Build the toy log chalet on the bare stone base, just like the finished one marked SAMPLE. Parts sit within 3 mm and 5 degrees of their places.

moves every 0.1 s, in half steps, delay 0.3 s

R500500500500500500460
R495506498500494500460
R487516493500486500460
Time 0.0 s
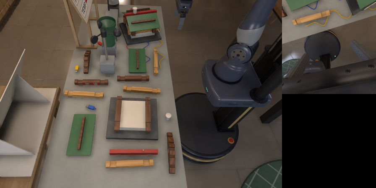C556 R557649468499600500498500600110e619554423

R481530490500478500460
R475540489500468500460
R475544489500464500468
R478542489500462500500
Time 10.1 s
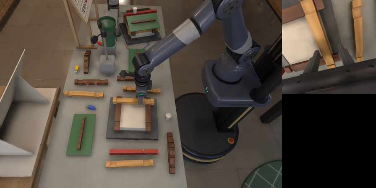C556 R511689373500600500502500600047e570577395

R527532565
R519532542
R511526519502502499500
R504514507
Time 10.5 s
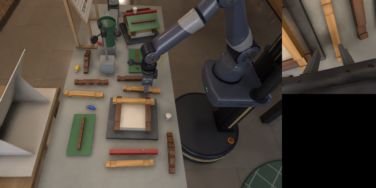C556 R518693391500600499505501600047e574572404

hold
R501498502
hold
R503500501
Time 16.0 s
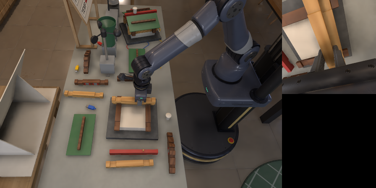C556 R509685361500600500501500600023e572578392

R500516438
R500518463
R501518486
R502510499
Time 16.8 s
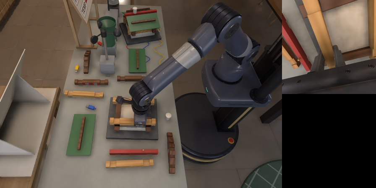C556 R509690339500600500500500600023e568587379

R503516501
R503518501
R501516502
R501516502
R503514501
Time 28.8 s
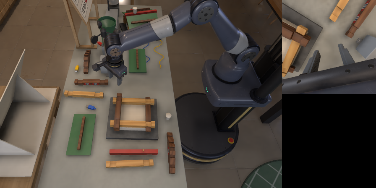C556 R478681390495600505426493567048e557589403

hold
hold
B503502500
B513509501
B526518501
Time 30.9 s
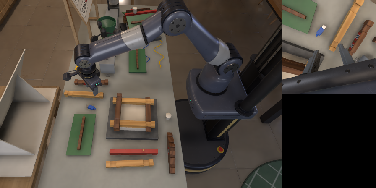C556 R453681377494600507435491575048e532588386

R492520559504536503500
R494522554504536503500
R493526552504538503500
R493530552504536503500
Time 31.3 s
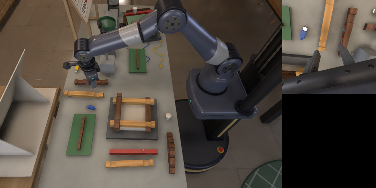C556 R450684390495599511457488590048e530590391

R495534549503532501500
R497536543503528501500
R498532529503520501500
R500526516503512501500
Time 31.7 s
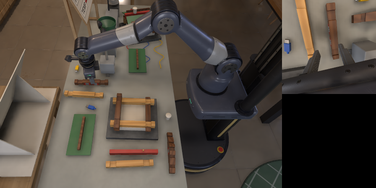C556 R448690401498599514483486598048e526595395

R501514506501506502500
hold
R503498501500500500500
hold
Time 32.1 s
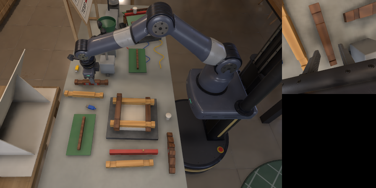C556 R447697406500599516496484599048e523600398

hold
R501510502
R501520502500500500492
R501528502
R500526500
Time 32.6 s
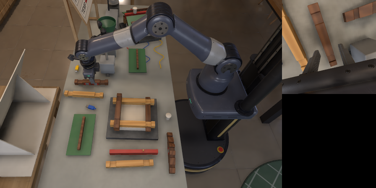C556 R447697407500599516497484599048e523600398

R500526500
R503524501
R503520501
R501512502
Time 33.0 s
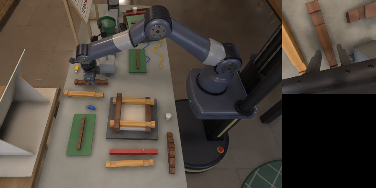C556 R447703407500599516497484599040e521604398

R500506500
hold
hold
R503498501500500500460
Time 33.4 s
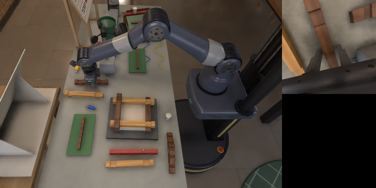C556 R447707407500599516497484599040e520606398

hold
hold
hold
hold
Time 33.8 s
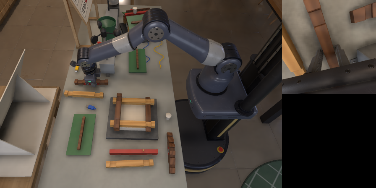C556 R447708407500599516497484599031e520606398

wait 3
R503476501500498500500
R505452497498494501500
R522432486497482499500
R540426473497472499500
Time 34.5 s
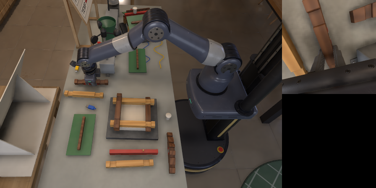C556 R447707407500599516497484599023e520606398

R553432463497466499500
R560448460496464497500
R561460457496462497500
R559466458496462497500
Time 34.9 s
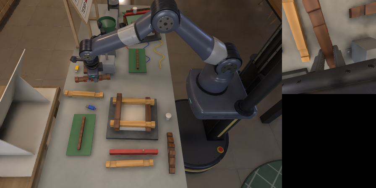C556 R453693403497599514482486597023e526595397

R558472461496464497500
R556476462496464497500
R556480462496464497500
R558480461496464497500
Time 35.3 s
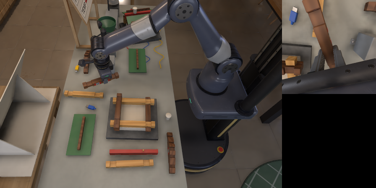C556 R466685393495599511455488588023e538581394

R558482461495464496500
R558484461495462496500
R558488461498462497500
R558488461498464497500
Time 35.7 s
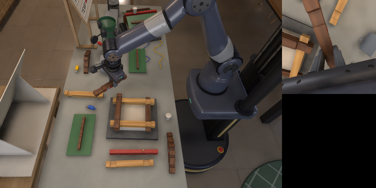C556 R478681385494600507432491573023e547573391

R559490462498464497500
R561490461497464495500
R562494459497464495500
R565496457498464497500
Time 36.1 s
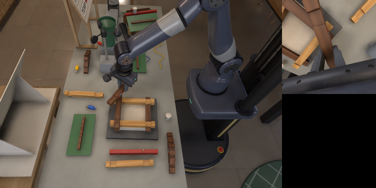C556 R491678376495600503414494551023e556567389

R570500454498462497500
R572506453498464497500
R567520456498468497500
R559530462500474496500
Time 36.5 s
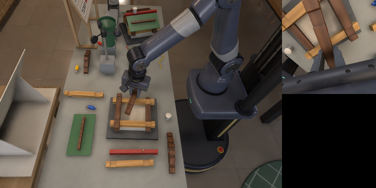C556 R505678367497600501403497526023e565563386

R536532478500484496500
R514528492499492498500
R504516500
hold
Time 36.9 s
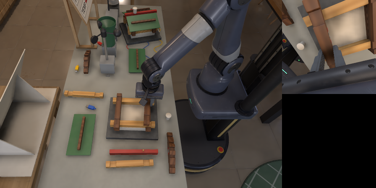C556 R518683358500600501400500504023e569561383

hold
hold
hold
hold
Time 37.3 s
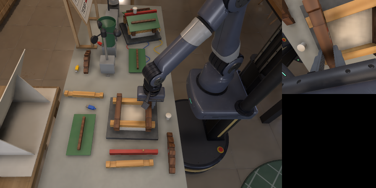C556 R519686357500600501400500502023e568563381

R499500503
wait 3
R502504503499498498500
R503512505498498497500
R502516503
R501516502
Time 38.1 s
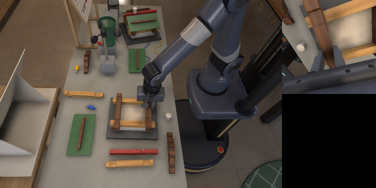C556 R519686357500600500400500501023e567563381

R503516501
R501516502
R501512502
R501510502
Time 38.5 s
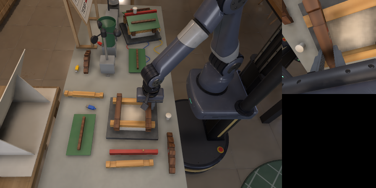C556 R519690358502600500400502501023e565564380

hold
hold
hold
R501500502499500498515
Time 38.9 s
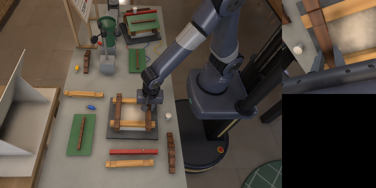C556 R519692358502600500400502501023e563565379

hold
hold
R500500500
hold
hold
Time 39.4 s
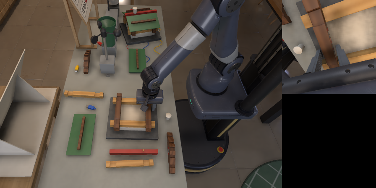C556 R519692358502600500400502501038e562565380

hold
R501478502
R497456504501502502510
R475446512501514502500
R450448521500528500500
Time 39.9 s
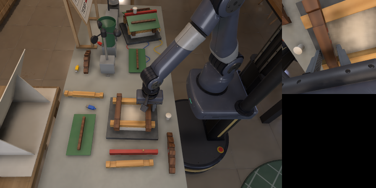C556 R519692358503600500400503501038e562565379

R435464527500536500500
R431482527500538500500
R432492526500538500500
R432496526501538502500
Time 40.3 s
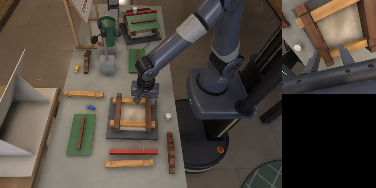C556 R512681361502600499401502515048e566563383

R437500526501538502500
R439502525501538502500
R442504523501538502500
R444504522501538502500
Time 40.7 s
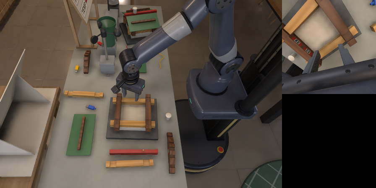C556 R496680366501600499409502542048e559566385

R444506522499538503500
R444506522499538503500
R444508522500540500500
R445510524500538500500
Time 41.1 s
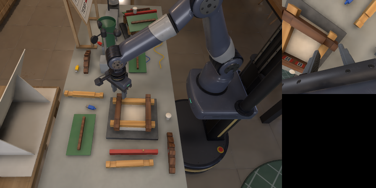C556 R484681371501600499425501566048e550571386

R445512524501538502500
R442512523501538502500
R444514522501538502500
R440518524501538502500
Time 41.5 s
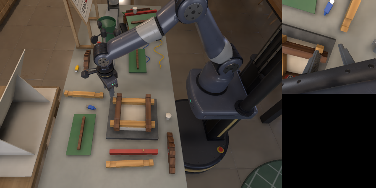C556 R471683376501600499448501585048e542578388

R437522526501538502500
R439526525500536500500
R440534524500534500500
R446538523501530502500
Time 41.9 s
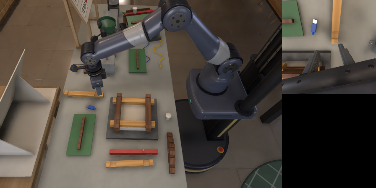C556 R458687381500600500475500597048e533587390

R465536515501522502500
R485528506499514503500
R495516503
R499504503500502500500
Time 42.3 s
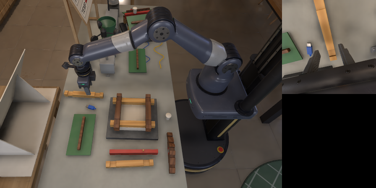C556 R445694385501600500499500600048e523601392

hold
hold
hold
hold
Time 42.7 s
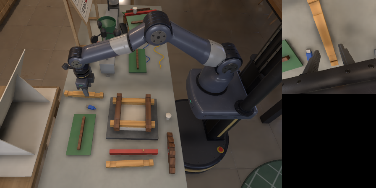C556 R444697386500600500503500600048e521605392

R502498499
R503498498
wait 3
R501514502
R501530502500500500492
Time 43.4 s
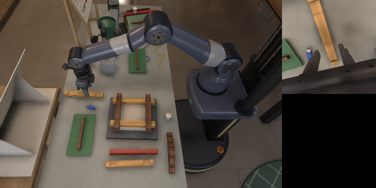C556 R444697385500600500503500600048e521605392

R501540502
R501536502
R501528502
R503518501
R503508501
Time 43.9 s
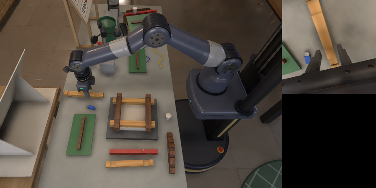C556 R444703385501600500503500600040e519608392

hold
hold
R500498500501500502460
hold
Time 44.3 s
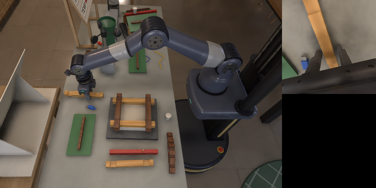C556 R444708386500600500503500600040e518610392

hold
hold
hold
hold
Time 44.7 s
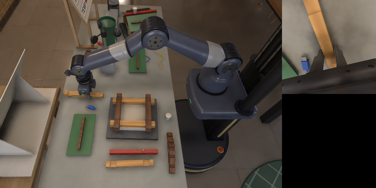C556 R444708385500600501503499600027e518610392

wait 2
R503476501
R503452498
R513426486
R528414473
R549418465500498500500
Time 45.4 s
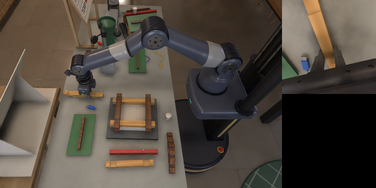C556 R444708385500600501503499600023e519609392

R570432465
R587444467
R594454470
R600464474499498498500
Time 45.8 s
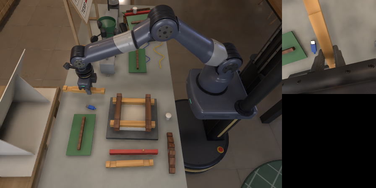C556 R449690380499600501503499600023e526596390

R605470478
R605478482
R606484484
R607492486
